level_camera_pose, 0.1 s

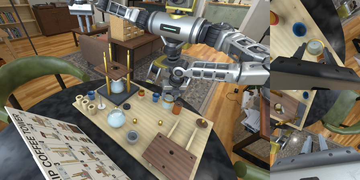R -267 193 747, 0 100 0, -100 0 -2, 24. L 206 468 504, 0 98 17, 100 0 3, 59. Base. Camera 1296, 2 64 77, 100 -4 0
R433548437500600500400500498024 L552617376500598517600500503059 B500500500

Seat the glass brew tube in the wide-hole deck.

L551613376500598517600500503049
